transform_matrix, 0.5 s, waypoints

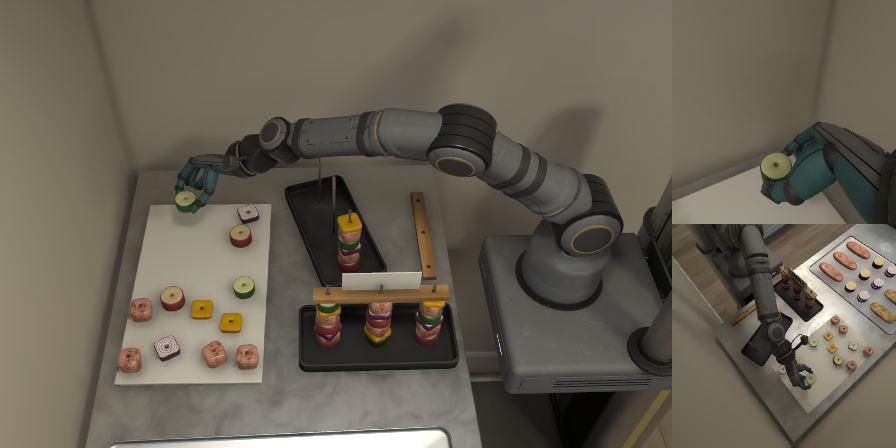R 708 -129 109, 52 44 -73, 65 -76 1, 20, tips 13 16 104, 13 61 105, 6 37 55. Base. Camera 486 774 1055, -3 -66 -75, -100 3 1
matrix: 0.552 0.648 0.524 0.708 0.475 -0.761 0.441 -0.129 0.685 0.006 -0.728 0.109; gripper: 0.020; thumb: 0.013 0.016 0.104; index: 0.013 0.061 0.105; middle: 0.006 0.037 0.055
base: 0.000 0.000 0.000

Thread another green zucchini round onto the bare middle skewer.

matrix: 0.441 0.797 0.413 0.581 0.583 -0.604 0.544 -0.132 0.682 0.001 -0.731 0.165; gripper: 0.006; thumb: 0.014 0.030 0.101; index: 0.014 0.047 0.102; middle: 0.006 0.038 0.053
